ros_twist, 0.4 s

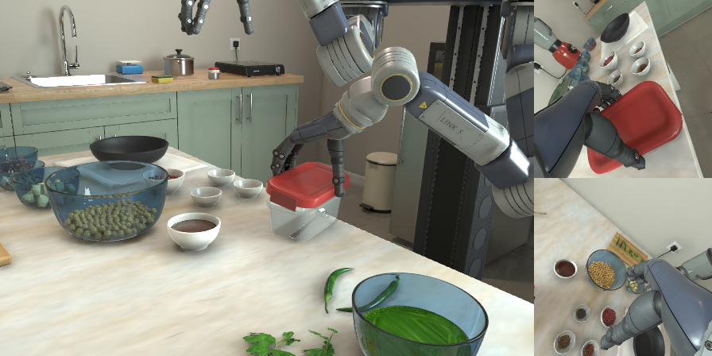R 538 -136 340, 0 0 -100, 100 0 0, 96, tips 15 -12 123, 21 106 124, 4 106 125, -13 107 122, -28 104 102. L 474 46 90, 4 -12 -99, -30 95 -12, 93, tips 15 10 124, 21 -98 125, 4 -99 125, -13 -98 121, -28 -93 108. Camera 1045 629 350, -60 -74 -30, -78 62 3

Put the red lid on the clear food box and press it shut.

right_twist: {linear: {x: 0.000, y: 0.001, z: 0.000}, angular: {x: 0.00, y: 0.00, z: 0.00}}
right_gripper: {position: 0.096}
right_thumb: {thumb_x: 0.000, thumb_y: 0.000, thumb_z: 0.000}
right_index: {index_x: 0.000, index_y: 0.000, index_z: 0.000}
right_middle: {middle_x: 0.000, middle_y: 0.000, middle_z: 0.000}
right_ring: {ring_x: 0.000, ring_y: 0.000, ring_z: 0.000}
right_little: {little_x: 0.000, little_y: 0.000, little_z: 0.000}
left_twist: {linear: {x: -0.001, y: 0.000, z: -0.026}, angular: {x: -0.06, y: -0.01, z: 0.00}}
left_gripper: {position: 0.078}
left_thumb: {thumb_x: 0.000, thumb_y: 0.000, thumb_z: 0.000}
left_index: {index_x: 0.000, index_y: 0.000, index_z: 0.000}
left_middle: {middle_x: 0.000, middle_y: 0.000, middle_z: 0.000}
left_ring: {ring_x: 0.000, ring_y: 0.000, ring_z: 0.000}
left_little: {little_x: 0.000, little_y: 0.000, little_z: 0.000}
